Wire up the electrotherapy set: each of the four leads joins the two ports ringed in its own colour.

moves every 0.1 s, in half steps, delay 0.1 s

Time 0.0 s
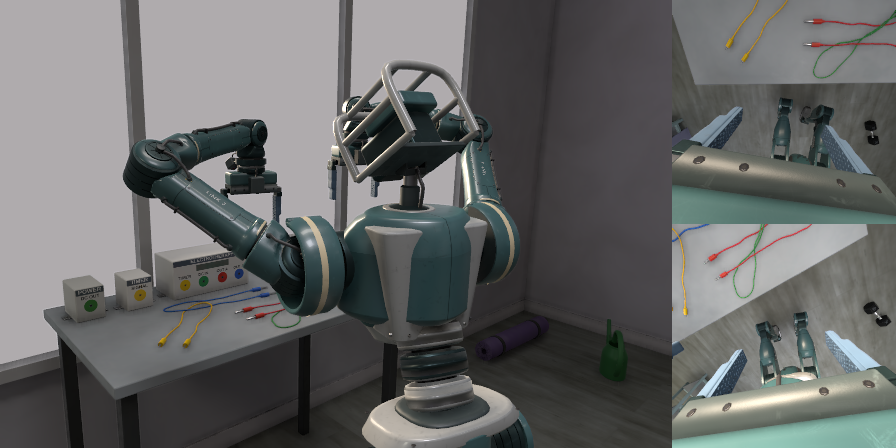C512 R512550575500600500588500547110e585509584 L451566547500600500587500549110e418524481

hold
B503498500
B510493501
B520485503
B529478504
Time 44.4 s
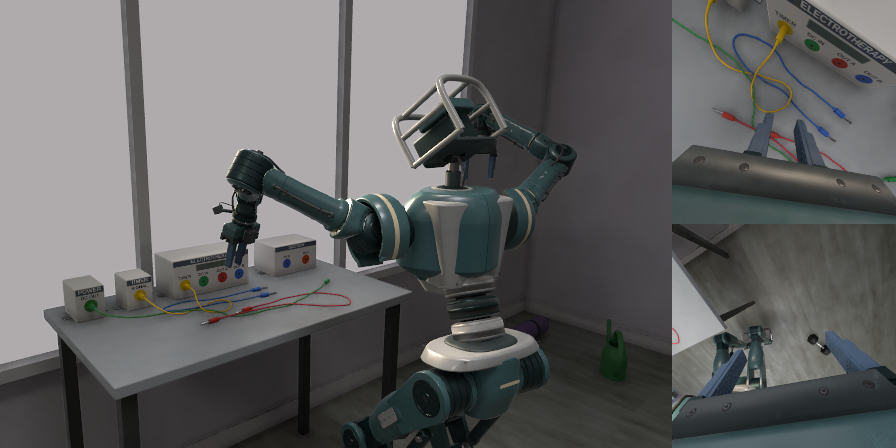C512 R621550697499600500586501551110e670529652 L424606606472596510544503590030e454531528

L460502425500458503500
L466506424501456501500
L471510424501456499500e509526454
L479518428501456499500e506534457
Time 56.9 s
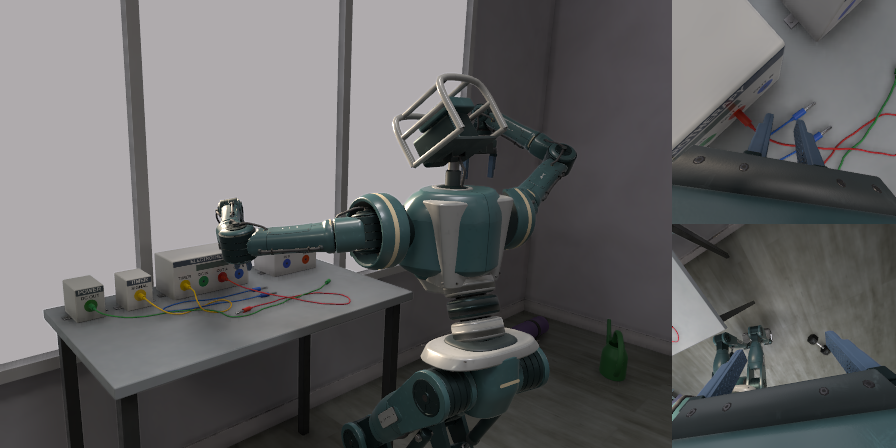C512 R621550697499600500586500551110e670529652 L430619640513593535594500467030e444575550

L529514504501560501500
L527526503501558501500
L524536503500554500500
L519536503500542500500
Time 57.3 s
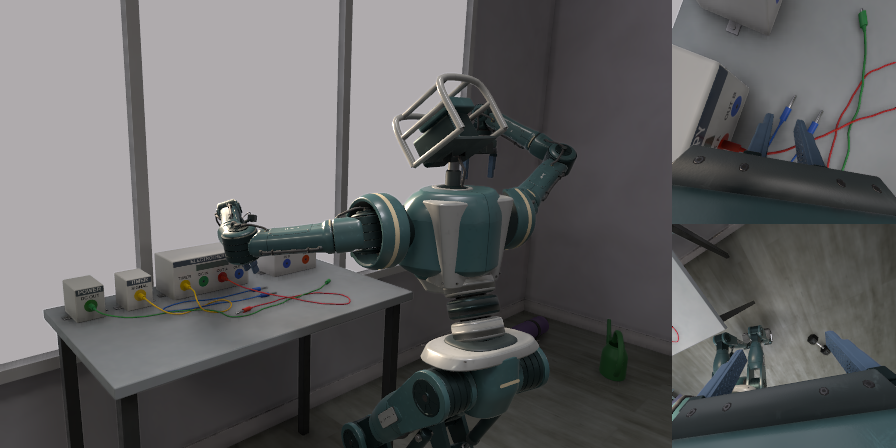C512 R621550697499600500586500551110e670529652 L437625641528593525567499426030e444578557

L511528502500528500500
L506516500501514501500
L503506500
L500500500
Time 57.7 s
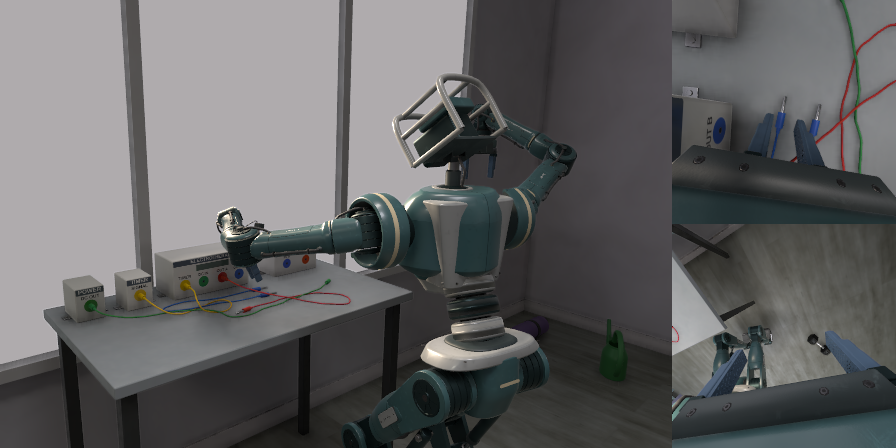C512 R621550697499600500586500551110e670529652 L439629641531593521556500417030e445579559

hold
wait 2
L500500500500500500493
L499506501
L497512500
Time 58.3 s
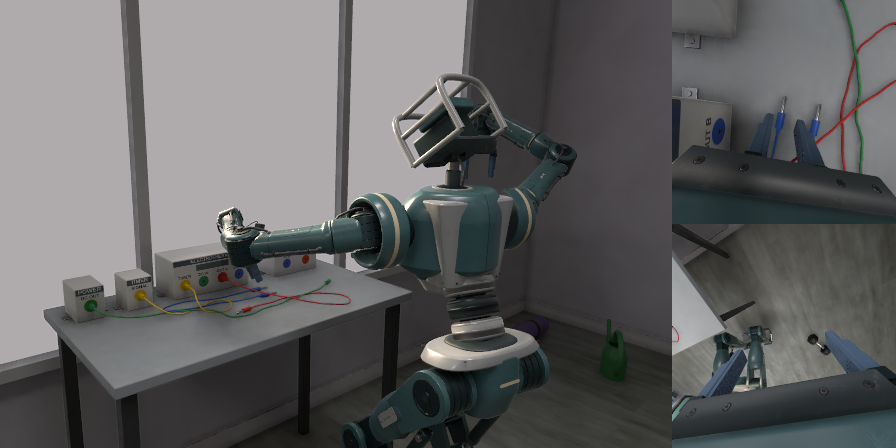C512 R621550697499600500586500551110e670529652 L439629641531593521557500417023e445580559

L496522499
L496530499
L497530500
L499526501499498501500e500502503
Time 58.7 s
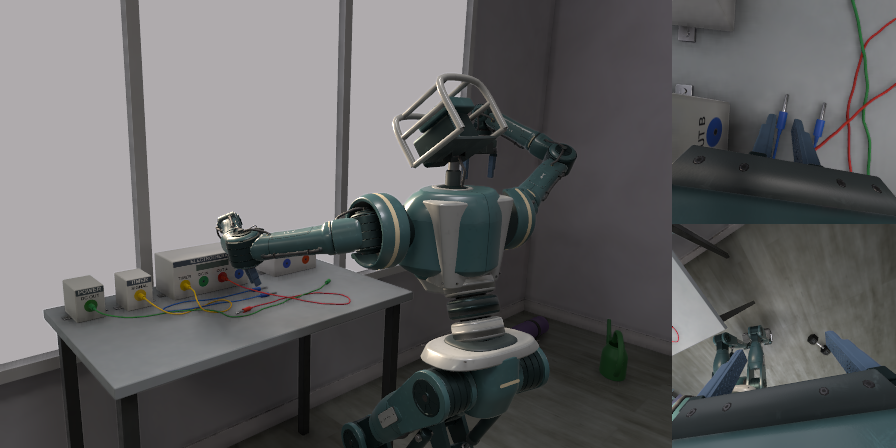C512 R621550697499600500586500551110e670529652 L438634641531593521556500417023e445582559

L500518500
L500510500500500500500
hold
hold
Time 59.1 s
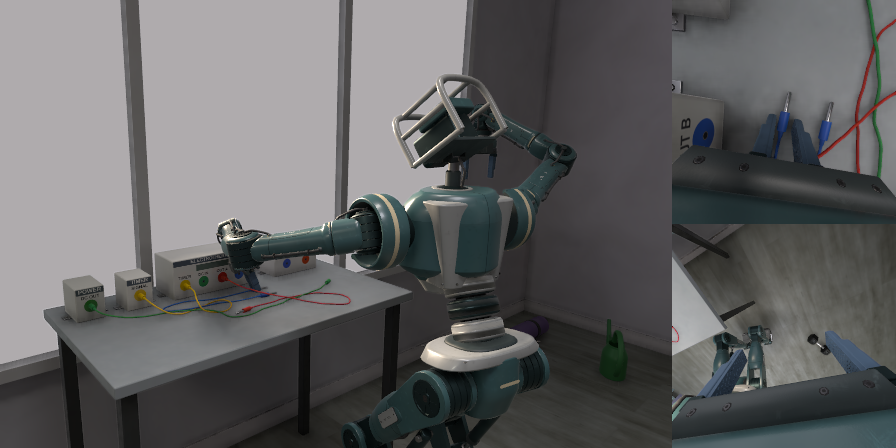C512 R621550697499600500586500550110e670529652 L438638641531593521557500418023e445582559

L500500500
L500500500500500500477
hold
hold
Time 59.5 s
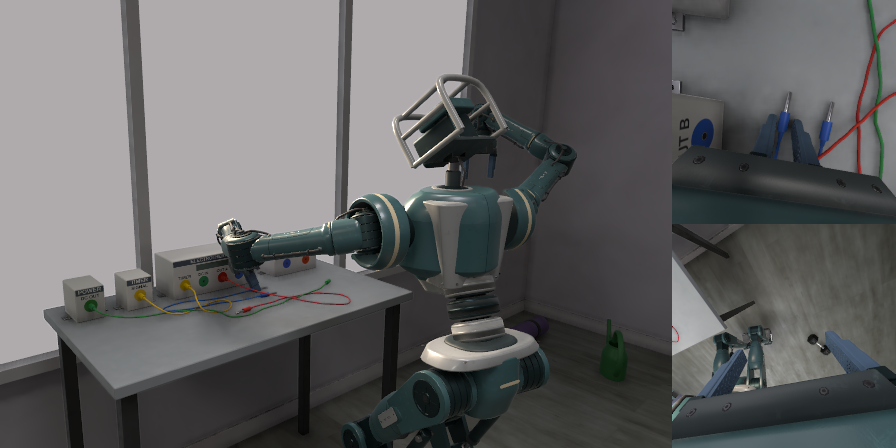C512 R621550697499600500586500551110e670529652 L438638641531593521557500418012e445582559

hold
hold
hold
L501490501
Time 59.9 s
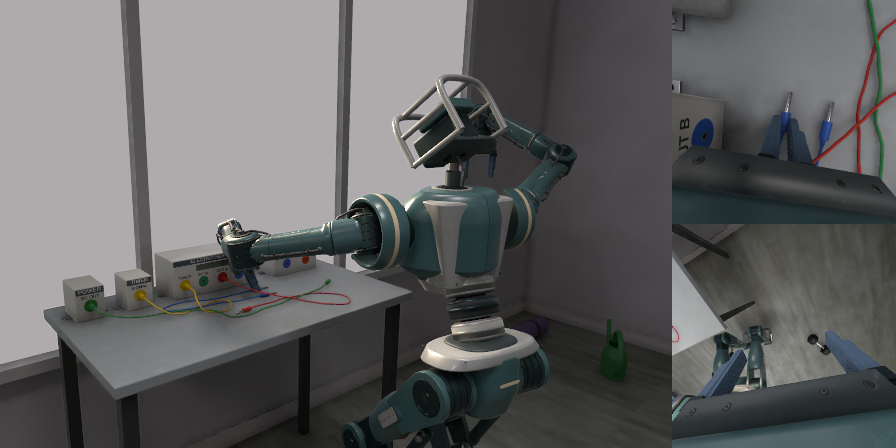C512 R621550697499600500586500551110e670529652 L438637641531593521557500418011e445582560

L503476503500498500500
L504456504500490500500
L507440507500478500500
L514436515499464499500
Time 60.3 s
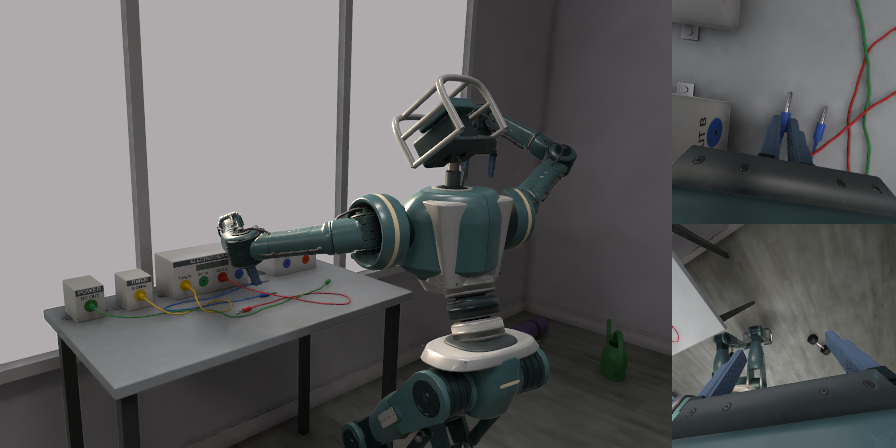C512 R621550697499600500586500550110e670529652 L439629642529593524564500423011e445579558

L523442523499452499500
L530462532500444500500
L539480543500440500500
L547494550499440499500e503494524
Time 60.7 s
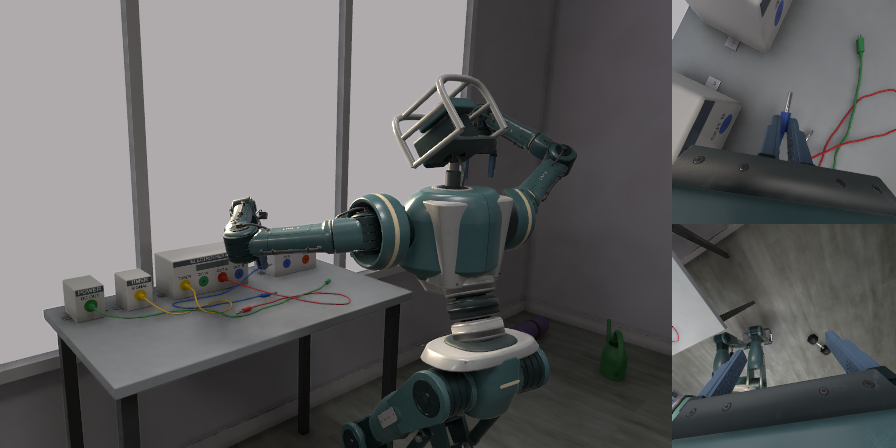C512 R621550697499600500586500550110e670529652 L445620650517593533589500454011e444577558

L550498552499440499500e505494534
L551500554500440500500e508500545
L551502554500438500500e512502550
L549500554501438499500
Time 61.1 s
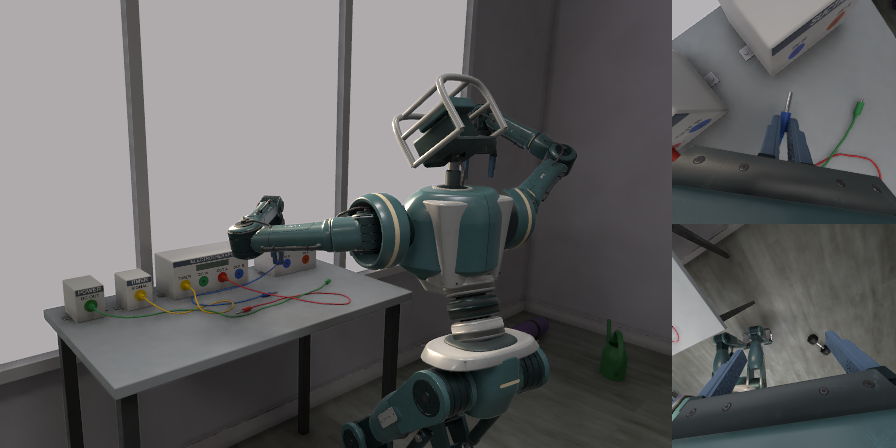C512 R621550697499600500586500550110e670529652 L457620661500593537600500498011e446576567

L547502552500440500500
L544510550499440499500
L537518546500438500500
L526530537500442500500
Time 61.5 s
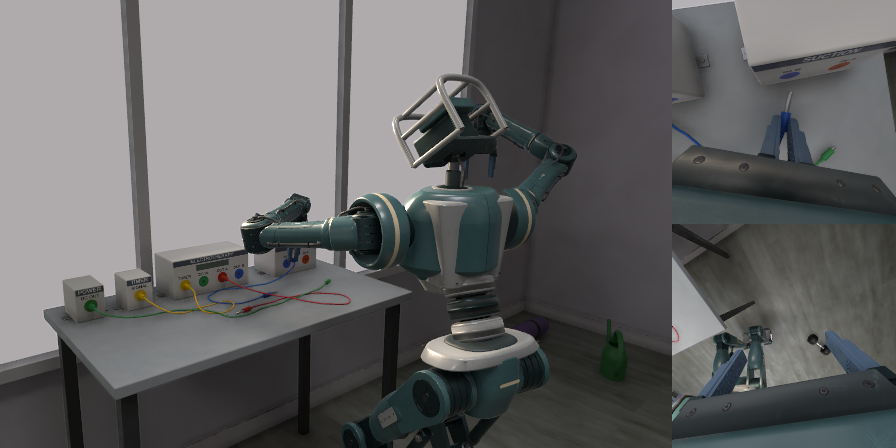C512 R621550697499600500586500550110e670529652 L467622674482593533588500548011e452577583

L517538529500450500500
L508534518501464499500
L504524511501478499500
L502512504500490500500
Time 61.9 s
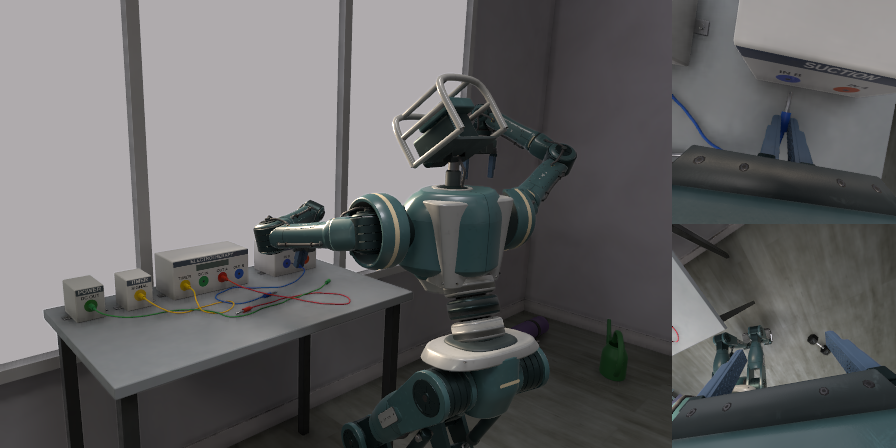C512 R621550697499600500586500551110e670529652 L468628677476593528574499567011e458580591

hold
hold
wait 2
L493498502
L485496505
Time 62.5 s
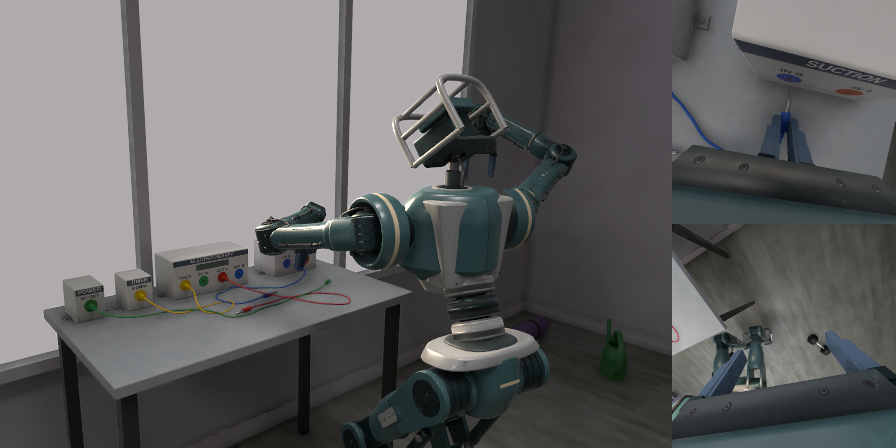C512 R621550697499600500586500551110e670529652 L469629677475593528574500567011e458581591

L482496508
L486496509
L489498509
L492500509
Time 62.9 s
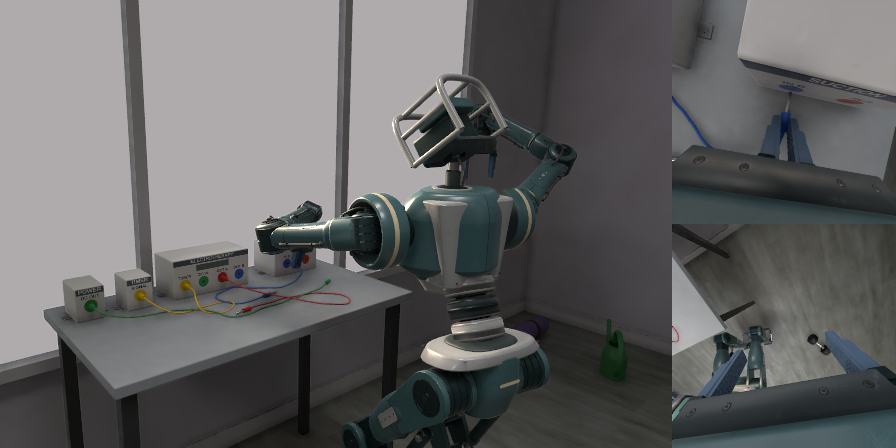C512 R621550697499600500586500550110e670529652 L465628679475593528574500568011e458580592

L493500507
L496500504
hold
hold
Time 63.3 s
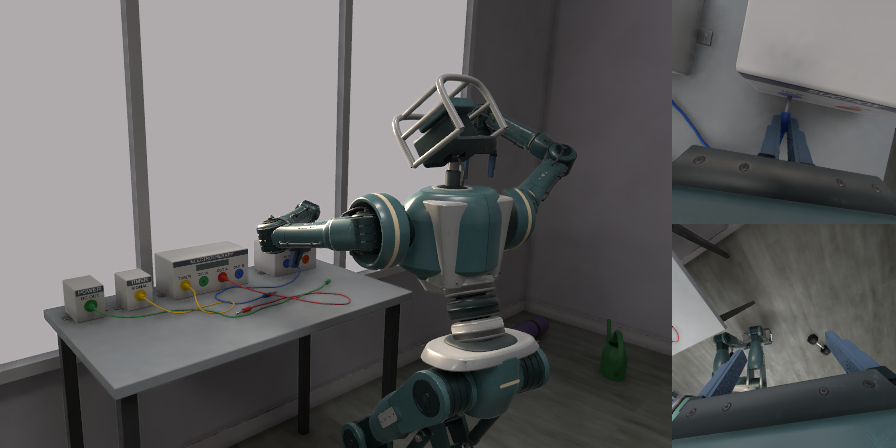C512 R621550697499600500586500551110e670529652 L464628680475593528574500567011e459580593

L495498506e500490503
L489498512
L484498515503498503500
L478498518506498505500
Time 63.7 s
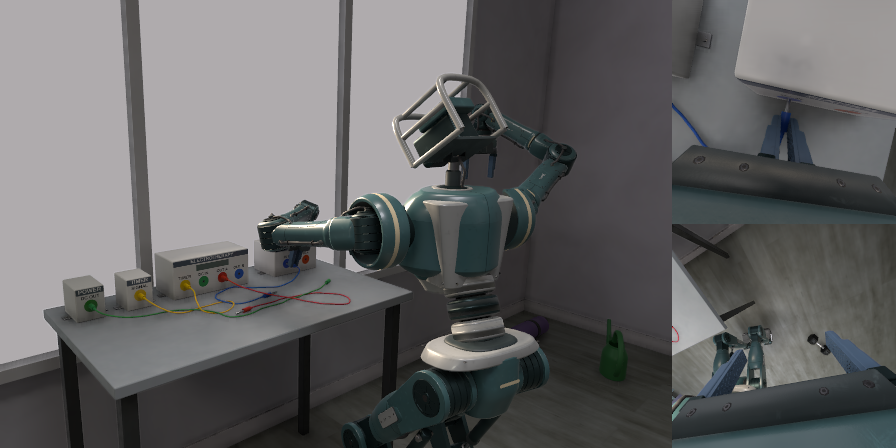C512 R621550697499600500586500551110e670529652 L463628681475593527574500568011e460579594

L473496521506498505500
L470496522507498507500
L466496526
L466494526
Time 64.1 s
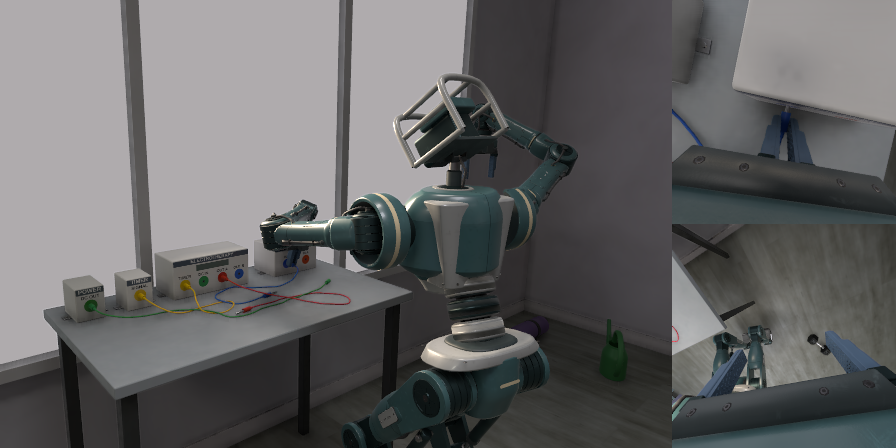C512 R621550696499600500586500550110e670529652 L460628684474592529573500568011e461579595

L473494519
hold
hold
L488496508504500501500
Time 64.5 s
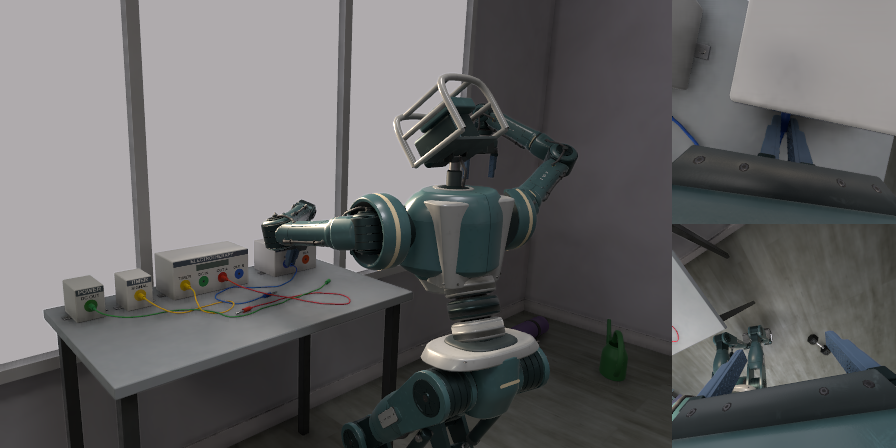C512 R622550696499600500586501551110e670529652 L460628684474593528573500568011e461579596

L501498499501500499500
L503498497500500500500
hold
hold
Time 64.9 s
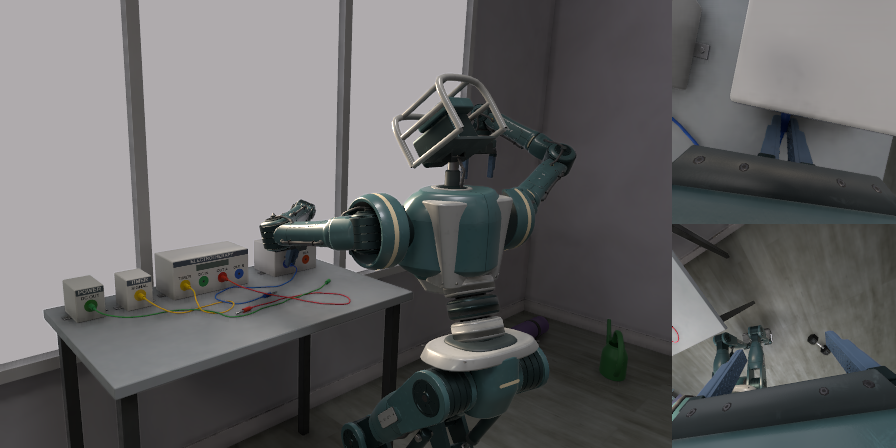C512 R621550697499600500586500550110e670529652 L460628684475593528573500568011e461579596

L500498500
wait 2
L501498499
L501498499500500500519
L503498497
L504498496
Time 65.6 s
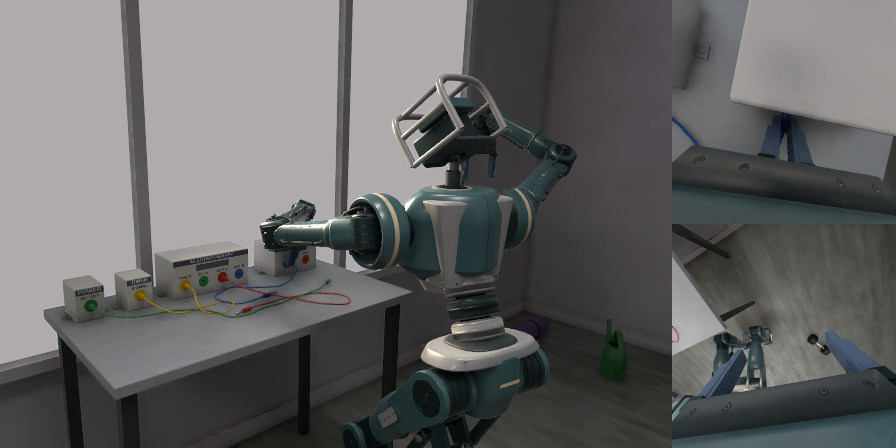C512 R621550697499600500586500551110e670529652 L460628684475593528574500568021e461579595

L501500499
hold
hold
L501496499
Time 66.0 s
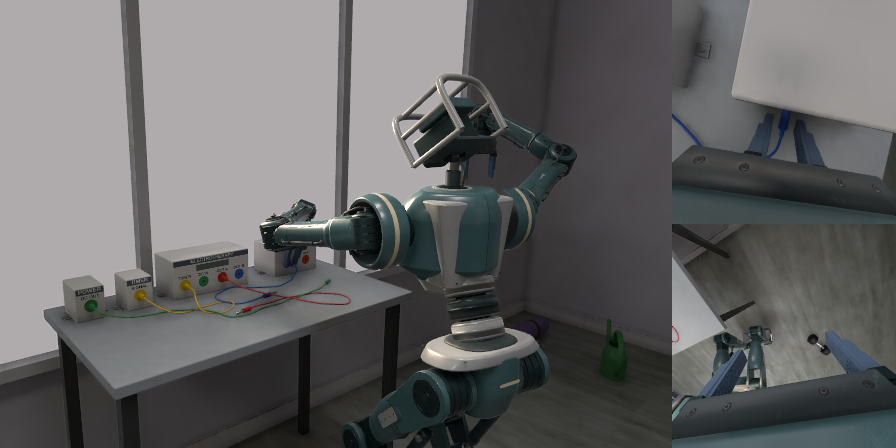C512 R621550697499600500586500551110e670529652 L460628684475593528573500568030e461579595

L503488497
L505478491500504500500
L506468478499510499500
L500464460499520499500
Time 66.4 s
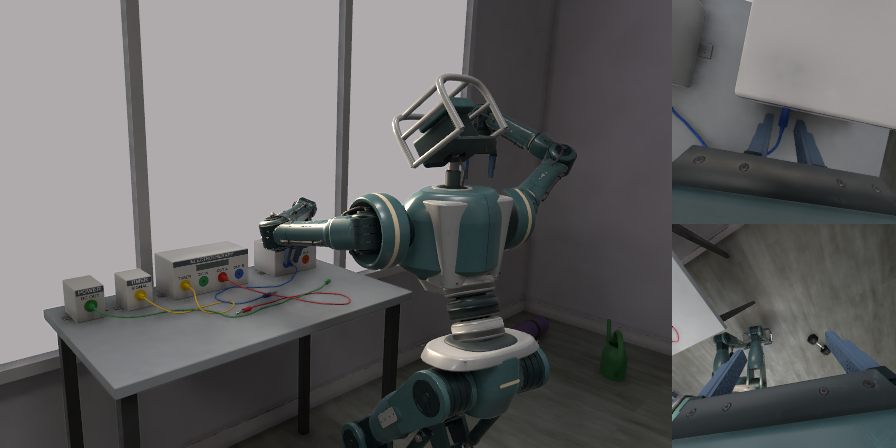C512 R621550697499600500586500550110e670529652 L462624682476593528576500565030e459577593

L491472441497534497500
L483484426494544498500
L478496414494548498500
L476500407494552498500
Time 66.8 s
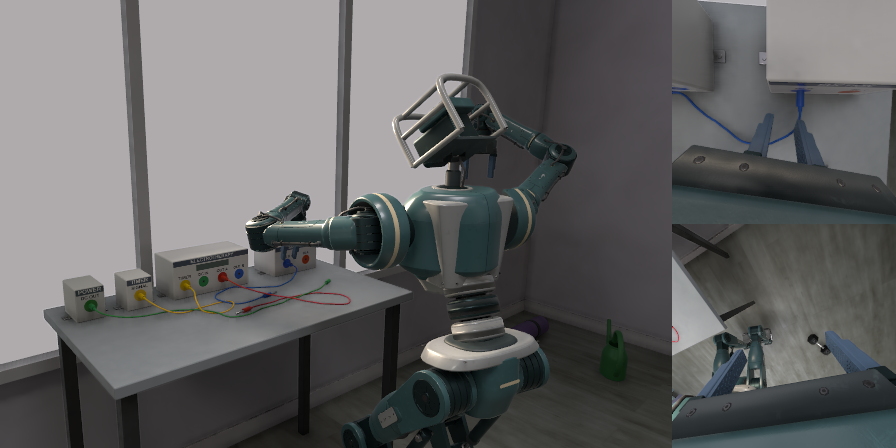C512 R621550697499600500586501551110e670529652 L459619669485594531590500544030e449576576

L474500405494552498500e468490400
L475502408494552498500
L475502408494552498500
L475506411493552499500
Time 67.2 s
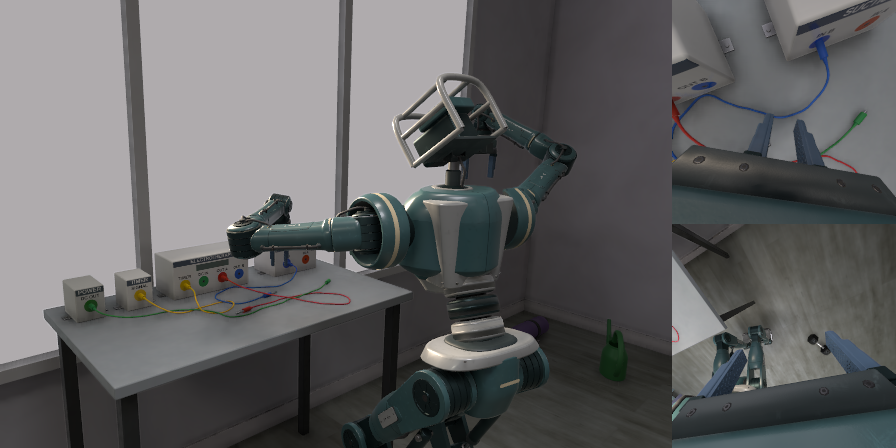C512 R621550697499600500586501551110e670529652 L454619648499595531600500505030e444575555

L478514422494552500500
L483526437496550502500
L487536457495548503500
L491538474495540503500
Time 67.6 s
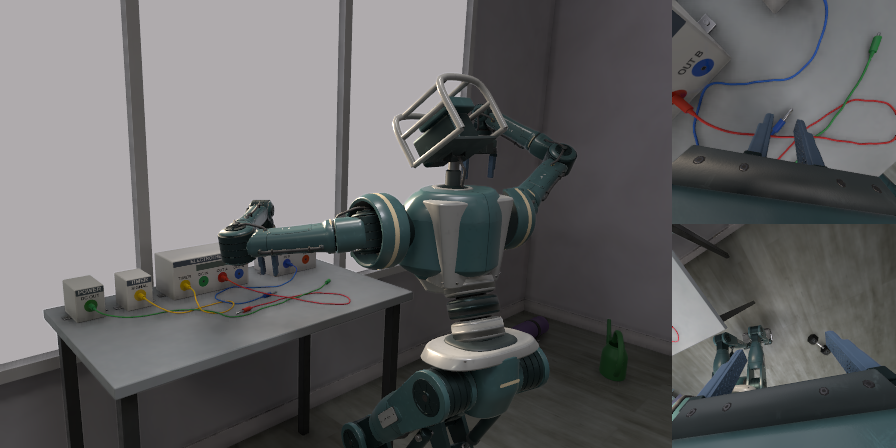C512 R621550697499600500586501551110e670529652 L449623632509596525595500468030e444575543

L495532485496528502500
L497518492499516501500
L500508497500506500500
hold
